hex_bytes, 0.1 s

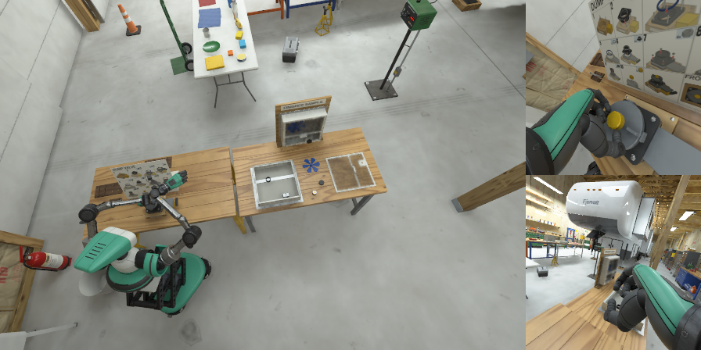R -599 1334 687, 24 73 64, 79 -53 30, 8, tips 18 31 106, 18 64 108, 6 44 74, -9 41 66, -21 39 60. L -961 1627 607, 1 100 1, 94 -1 -35, 26, tips 17 -18 106, 16 -76 108, 6 -43 74, -10 -40 66, -22 -39 60. Base. Camera 1757, -6 89 45, 100 7 0

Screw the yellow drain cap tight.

800800800800800800EA08008008008008008008008008008008008008008008008077F47FC800800800BEA8007E18018148277FF800800800800800800800800800800800800
